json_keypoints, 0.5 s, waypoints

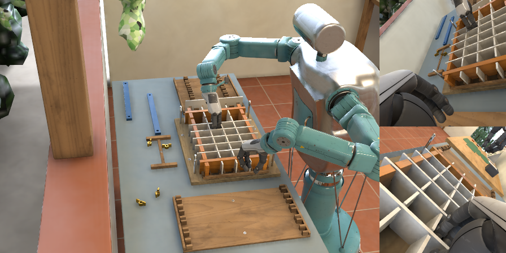R 499 -61 861, 0 0 -100, -1 100 0, 7, tips 15 36 124, 24 58 125, 6 58 125. L 469 348 968, 0 0 -100, -64 77 0, 16, tips 15 -31 124, 23 -62 126, 6 -62 126. Base. Camera 885 1473 1933, -15 -81 -56, -99 17 2
{"right": {"points": [498.9, -60.7, 981.0, 499.0, -74.5, 861.0, 498.6, -47.7, 860.9], "thumb": [14.6, 36.2, 124.1], "index": [24.0, 58.1, 125.4], "middle": [5.9, 57.9, 125.4]}, "left": {"points": [468.8, 348.0, 1088.5, 457.8, 361.2, 968.4, 480.6, 334.0, 968.5], "thumb": [15.2, -31.3, 124.1], "index": [23.4, -61.9, 125.5], "middle": [5.9, -61.9, 125.7]}, "base": [0.0, 0.0, 0.000]}

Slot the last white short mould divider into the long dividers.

{"right": {"points": [496.3, -91.9, 1034.9, 496.7, -111.4, 915.0, 496.1, -73.1, 914.9], "thumb": [14.6, 30.1, 124.2], "index": [24.0, 64.0, 125.4], "middle": [5.9, 64.0, 125.5]}, "left": {"points": [468.7, 348.2, 1088.6, 457.6, 361.5, 968.5, 480.6, 334.1, 968.7], "thumb": [15.3, -31.3, 124.1], "index": [23.4, -62.0, 125.5]}}
